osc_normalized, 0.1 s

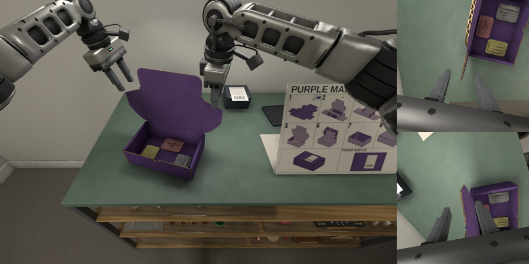R 525 -53 237, 10 -3 -99, -95 29 -11, 43. L 616 245 237, 4 -24 -97, -95 29 -11, 43. Base. Head 0 46. Camera 121 0 511, 70 0 -72, 0 -100 0

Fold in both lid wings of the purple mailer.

[0.000, -0.001, -0.075, 0.000, 0.000, 0.000, 0.68, 0.000, -0.013, -0.075, 0.000, 0.000, 0.000, 0.69, 0.000, 0.000, 0.000, 0.000, 0.000]
